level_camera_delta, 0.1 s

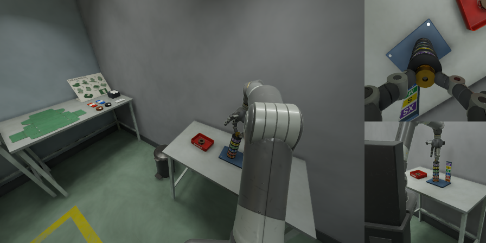R 352 512 610, -1 100 3, -26 -3 96, 25, tips 0 -25 175, 30 102 173, 0 23 177, -30 100 175. Base. Camera 1544, 0 57 82, 100 0 0

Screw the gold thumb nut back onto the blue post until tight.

R500500500501548500485t500522491i500496502m500467485r500507495 B500500500
